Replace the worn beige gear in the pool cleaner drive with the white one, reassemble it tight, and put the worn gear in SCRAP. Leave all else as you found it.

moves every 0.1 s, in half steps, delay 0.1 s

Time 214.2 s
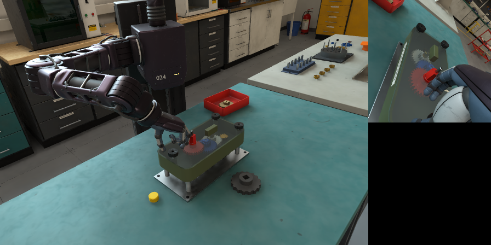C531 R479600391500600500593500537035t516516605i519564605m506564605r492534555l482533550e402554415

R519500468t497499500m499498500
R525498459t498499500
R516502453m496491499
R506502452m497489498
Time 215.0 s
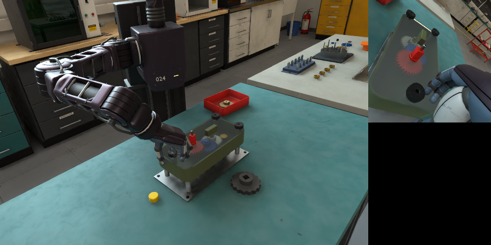C531 R489600382500600500593500538034t513515605i520562605m504561605r492534555l482533550e416555410

R484498537i500502500
R478498539
R487500545t508500500
R493498551t512504500
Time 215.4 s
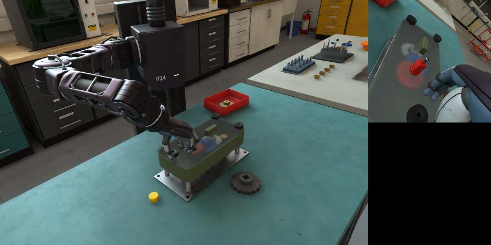C531 R487600389500600500593500537043t504508604i520563605m505564605r492534555l482533550e409553412

R469498526t513509500
R432498489t507508500
R439502464t500502500
R482500464t497500500e505502497
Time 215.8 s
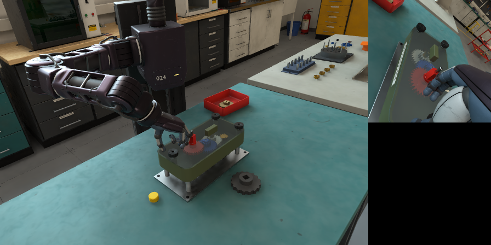C531 R479600391500600500593500537035t517516604i520564605m505564605r492534555l482533550e402555415

R518500466t496499500m500498500e531496486
R523500460m498495500e536496485
R514502454m497491499
R506500452m498489499
